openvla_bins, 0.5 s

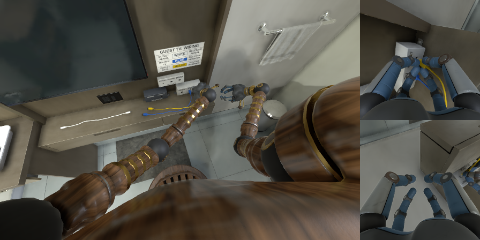R 353 -204 1076, -58 -4 81, -53 -74 -42, 38, tips 0 -29 179, 29 0 179, 0 29 179, -29 0 179. L 134 -223 1030, -11 -30 95, 94 28 20, 14, tips 0 21 178, 14 0 175, 0 -13 175, -17 -5 177. Base. Camera 870, 0 -45 -89

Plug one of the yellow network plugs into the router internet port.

128 128 128 128 128 128 50 128 128 128 128 128 128 128 128 128 128 128 128 125 126 129 127 127 124 0 128 128 128 128 128 128 128 128 128 128 128 128 128 128 128
